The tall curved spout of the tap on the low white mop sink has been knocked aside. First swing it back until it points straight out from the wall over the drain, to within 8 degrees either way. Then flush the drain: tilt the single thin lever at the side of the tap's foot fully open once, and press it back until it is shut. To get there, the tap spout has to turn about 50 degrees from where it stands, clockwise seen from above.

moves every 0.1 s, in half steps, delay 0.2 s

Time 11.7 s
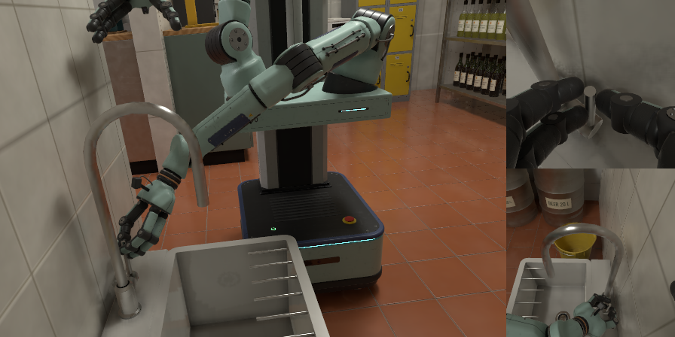C523 R433503473504556417400500495152t500408677i515590678m485590678e493425580 L413625438448564444427500568007t500516677i515486679m485487679e525534485

Lt500498499i500503499
Lt500491497i500505498m500507498
Lt500483493i500510494m500512495
Lt500483493i500511495m500513495
Li500512495
hold
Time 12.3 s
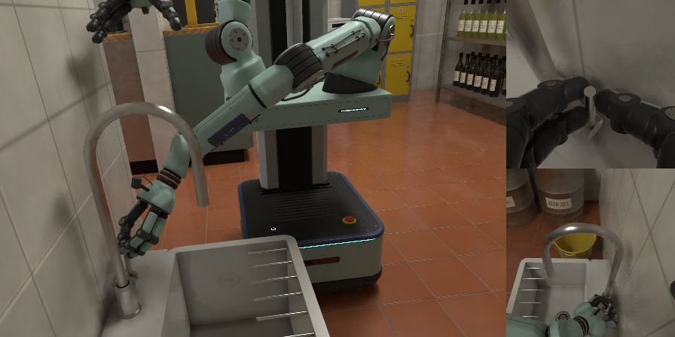C523 R433503473504556417400500495152t500408677i515590678m485590678e493425580 L413625438448564444427500568002t500514676i515491678m485489677e525535485

Lt500484492i500513494m500513495
Lt500485493i500511494m500512495
Li500511495m500512496
L503500499t500483492i500513494m500513495
L516502500498500508500t500485493i500511495m500511496
L529504502498500515500t500484492i500512494m500512495
L540510503499500521500t500482491i500514493m500513494
L543514503497500524500t500479490i500516493m500514494
